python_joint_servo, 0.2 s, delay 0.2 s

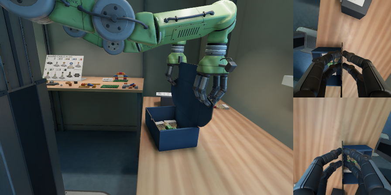R joints -16 24 40 37 134 127 -43, 604 -50 202, 0 0 -100, -97 -23 1, 0, tips 19 -5 147, 18 8 147, -18 7 146, -18 -6 146. L joints 4 0 54 57 56 -143 -114, 535 230 202, 0 0 -100, 97 24 0, 0, tips 18 6 146, 18 -8 146, -18 -7 146, -18 6 146. Torso joints 815. Base. Camera 401 -553 367, -1 95 -30, 100 2 2
right.servo_j([-0.277, 0.420, 0.706, 0.649, 2.346, 2.224, -0.750])
right.gripper.move(0.000)
right.move_thumb(0.019, -0.005, 0.147)
right.move_index(0.018, 0.008, 0.147)
right.move_middle(-0.018, 0.007, 0.146)
right.move_ring(-0.018, -0.006, 0.146)
left.servo_j([0.070, -0.007, 0.941, 0.994, 0.982, -2.499, -1.988])
left.gripper.move(0.000)
left.move_thumb(0.018, 0.006, 0.146)
left.move_index(0.018, -0.008, 0.146)
left.move_middle(-0.018, -0.007, 0.146)
left.move_ring(-0.018, 0.006, 0.146)
torso.move(0.815)
base.move(0.000, 0.000, 0.000)

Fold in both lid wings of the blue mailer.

right.servo_j([-0.278, 0.389, 0.718, 0.688, 2.330, 2.247, -0.650])
right.move_thumb(0.019, 0.012, 0.137)
right.move_index(0.018, -0.016, 0.133)
right.move_middle(-0.018, -0.015, 0.134)
right.move_ring(-0.018, 0.014, 0.135)
left.servo_j([0.068, -0.042, 0.979, 0.990, 0.976, -2.489, -1.878])
left.move_thumb(0.018, -0.009, 0.139)
left.move_index(0.018, 0.013, 0.135)
left.move_middle(-0.018, 0.017, 0.134)
left.move_ring(-0.018, -0.017, 0.134)
